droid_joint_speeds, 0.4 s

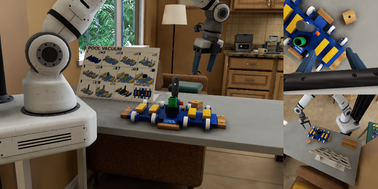R joints 4 35 88 15 60 -105, 646 6 1026, -1 22 -97, 100 6 0, 70. Torso joints 534. Base. Camera -60 -752 1169, 48 84 -24, 87 -49 2

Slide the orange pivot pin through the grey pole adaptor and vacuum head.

[-0.02, -0.02, -0.01, -0.06, 0.00, 0.11, 0.36, 0.000, 0.000, 0.000, 0.000]
